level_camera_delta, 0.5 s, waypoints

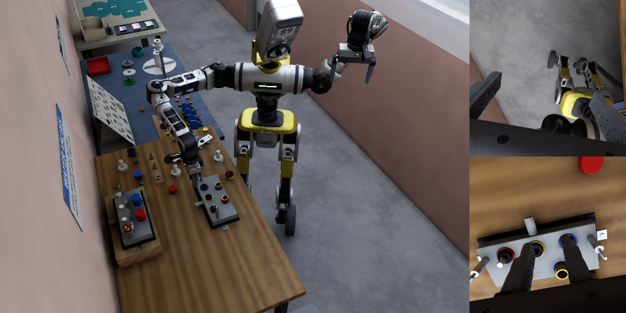R -196 1103 998, 0 100 -1, -37 1 93, 34. L 389 717 1122, 0 100 0, -99 0 14, 110. Base. Camera 2097, -2 70 72, 100 3 0

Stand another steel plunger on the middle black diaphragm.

R362529630500535500500 L500500500
